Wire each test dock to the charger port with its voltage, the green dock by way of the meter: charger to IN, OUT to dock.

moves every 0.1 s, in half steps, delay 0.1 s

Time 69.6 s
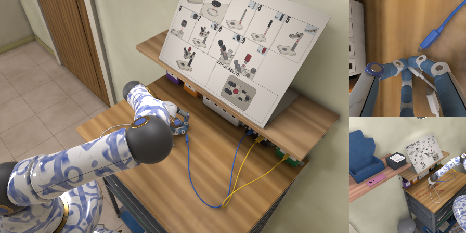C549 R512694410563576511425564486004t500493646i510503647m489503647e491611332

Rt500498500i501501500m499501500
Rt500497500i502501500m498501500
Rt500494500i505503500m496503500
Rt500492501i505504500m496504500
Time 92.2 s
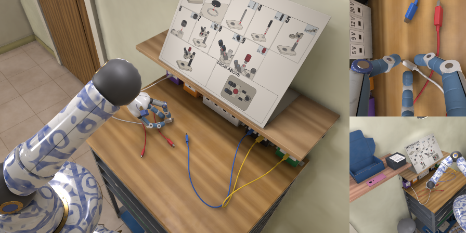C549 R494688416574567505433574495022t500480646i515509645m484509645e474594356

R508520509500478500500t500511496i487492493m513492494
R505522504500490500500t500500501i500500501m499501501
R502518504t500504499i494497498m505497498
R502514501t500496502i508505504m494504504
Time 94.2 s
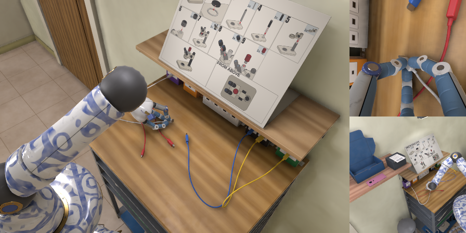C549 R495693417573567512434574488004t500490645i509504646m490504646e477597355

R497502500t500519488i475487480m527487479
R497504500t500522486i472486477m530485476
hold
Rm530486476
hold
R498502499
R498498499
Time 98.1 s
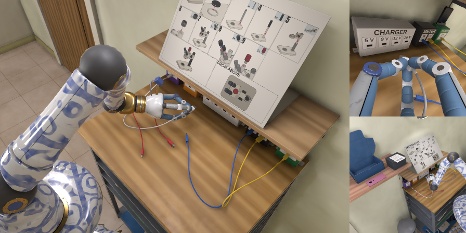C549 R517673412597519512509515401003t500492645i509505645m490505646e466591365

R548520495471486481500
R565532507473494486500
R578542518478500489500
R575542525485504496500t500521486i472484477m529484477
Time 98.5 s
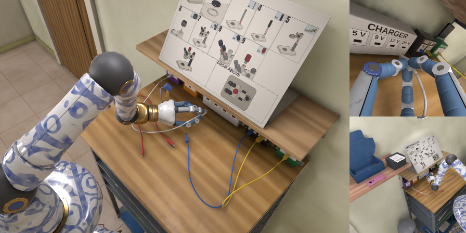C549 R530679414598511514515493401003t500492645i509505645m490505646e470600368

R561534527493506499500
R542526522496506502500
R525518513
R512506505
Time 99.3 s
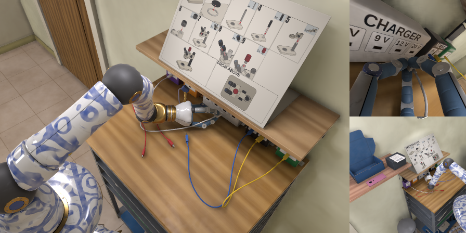C549 R540685418599511510511490401003t500492645i509504645m490504646e473608371

R509498515499502504500
R510498516
R508500512
R508500506
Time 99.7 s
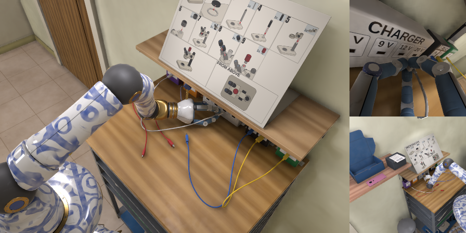C549 R542685421599513509510489401003t500492645i509504645m490504646e472609372

R506502502
R506502499
R506502499
R506502499500498500500
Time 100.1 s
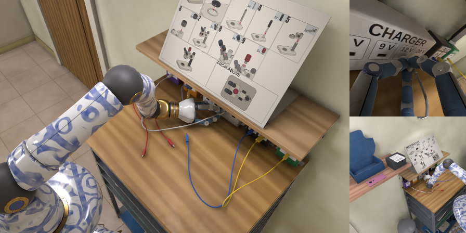C549 R543685421599513509510489401003t500492645i509504645m490504646e473610372

R506502502500496500500
R507502504500496500500
R508502506
R506502505500498500500
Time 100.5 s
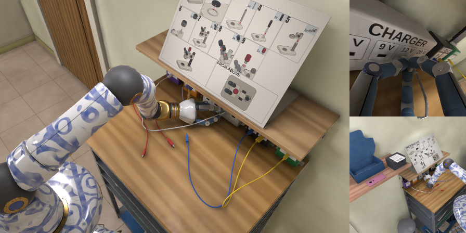C549 R544685422599513511512489401003t500492644i509505645m490505646e473610371

hold
hold
hold
R509504505502498501500
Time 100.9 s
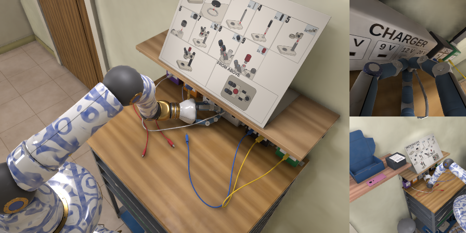C549 R544685422599513511512489401003t500493644i509505645m490505646e473610371

R511504506502496501500
R512506507
R514506509499496502500t500519487i472483476m529483475
R515506510500496503500
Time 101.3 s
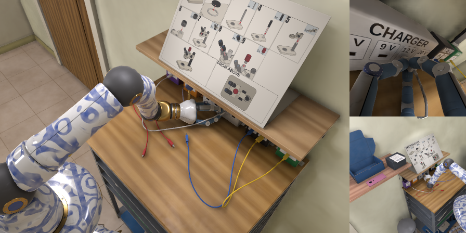C549 R544686422598513513514490402003t500493644i508506645m490505646e473610371

R517506511503494503500t500519487i473483477m530484476
R517508514503494503500
R519506515505494504500
R520506517
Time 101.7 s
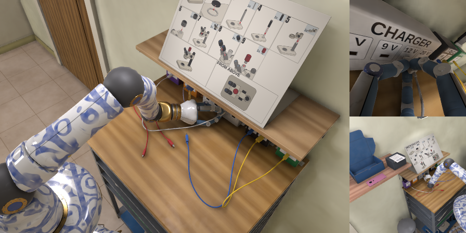C549 R544686423598515516517492402003t500495643i508507645m489506646e474610370

R522506518500494503500
hold
R520506514502496501500
hold
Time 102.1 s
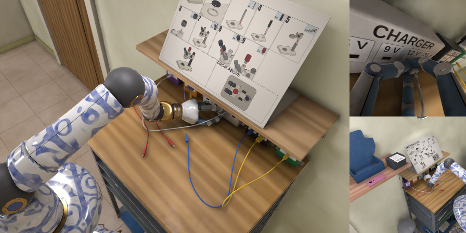C549 R545686424597515517519492402002t500496642i509506645m490507646e474610370

hold
R505502507
R496500502t500515490i473483478m529482477
R496498502496498505500t500509494i480487485m522486484
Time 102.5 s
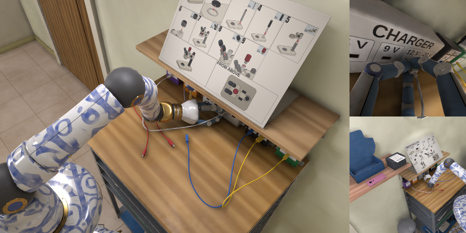C549 R545686423597515518519493402002t500496643i509506645m490506646e474609370

R496498505495498506500t500496500i495496496m507496495
R498498506494498508500t500487503i506503501m496503500
R498498509494498508500t500486504i508504502m494504501
R498498506495500506500i508504502m494503501
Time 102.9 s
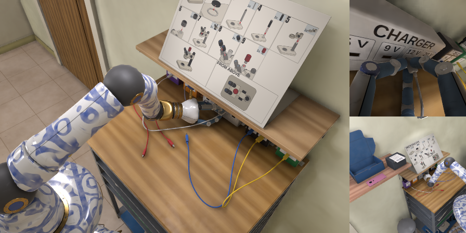C549 R544686424596520517520489403014t500487645i513508646m486509646e474606369

R499498504496500505500i505502501
R499500504t500492502i501501500m499500500
R493500505t500492503m501500500
R486498504t500491503
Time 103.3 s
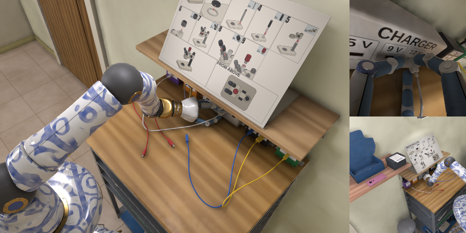C549 R543686424596523517520488403021t500484645i517510647m483510647e473606369

R476494501t500492503
R459482497t500493502
R441472493t500499500
R426474489t500503499
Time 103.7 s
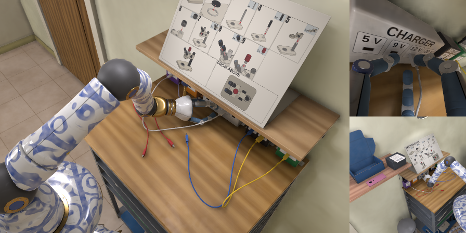C549 R535683424596523517520488403026t500476648i517510647m483510647e470601369

R422484485500498500500t500504499e482474500
R444482483507486498500t500503499e493472484
R473474480514474496500e502466466
R486470473516468500500t500501500
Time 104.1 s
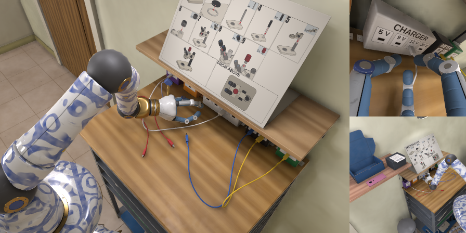C549 R523679420594520528530493405023t500480646i517510647m483510647e468594365

R484472469515468507500
R481476469513474519500
R482482472511484530500
R486488476509492536500
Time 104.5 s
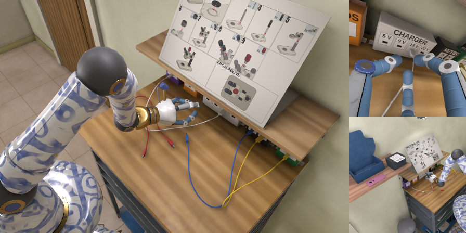C549 R519674415584528546546507412023t500481647i517510647m483510647e467583352

R488492480508496538500
R491496482509498539500
R493498484511500537500
R496500483511500537500
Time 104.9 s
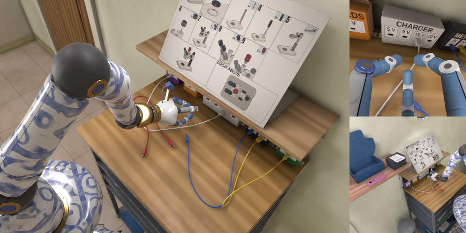C549 R517674411573546550543525413023t500481647i517510647m483510647e462574341

R497502482511500537500
R498504480511498537500
R501506480512498539500t500497500i502501500m497501500
R502508478514496537500t500492500i507504500m493504500
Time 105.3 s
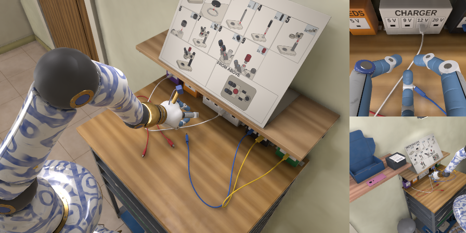C549 R516675407558560554534543416024t500480647i517510646m483510647e461571330

R505510475515494536500t500490500i509505500m491505500
R508512475515492536500
R509512474516490537500
R511514470518490535500
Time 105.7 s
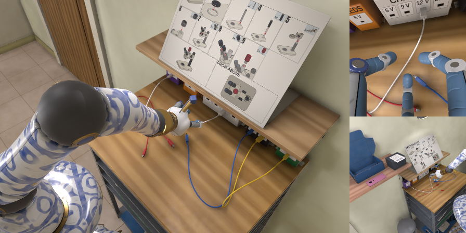C549 R516679401538568563524558423043t500470647i525515646m475515647e468577312

R514516470516490534500i501500500
R514518473517488532500
R514520473517486532500
R514522473517486532500
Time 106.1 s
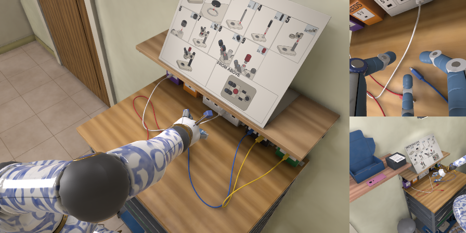C549 R518683395516567573514571431044t500470647i526515647m474515647e477594291

R512524479517486532500
R507522488514488527500
R505516494509492520500
R501508498
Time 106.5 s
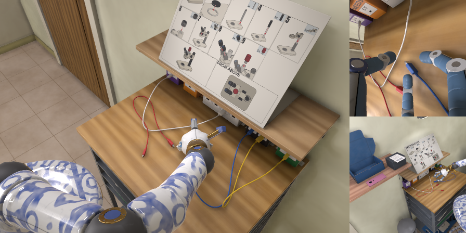C549 R519687392497561579504579439044t500470647i526515647m474515647e482611283

hold
hold
R490506502497496500500t500503500i498499500m503498500
R481512505496490499500t500509500i493496500m508496500
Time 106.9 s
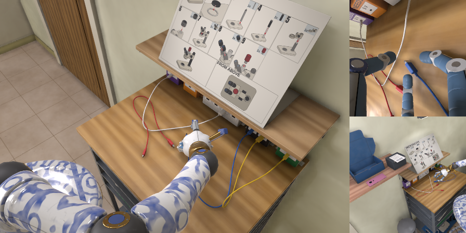C549 R518688393495561579503579439043t500471647i526515647m475515647e482611283

R476516507491482498500t500504500i497498500m502498500
R478520508487480497500t500508497i490494496m510494496
R485522509488484498500t500502500i498499500m502498500
R493522505t500504501i497499501m503498501
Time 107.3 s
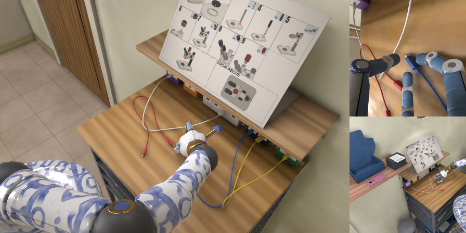C549 R514693394486566573512575435025t500479645i518510645m483510645e484610288

R499518502i499499502m501500502
R500512500t500503499i496498499m505498499
Rt500512494i485493493m516492492
Rt500501500i499502501m500502501
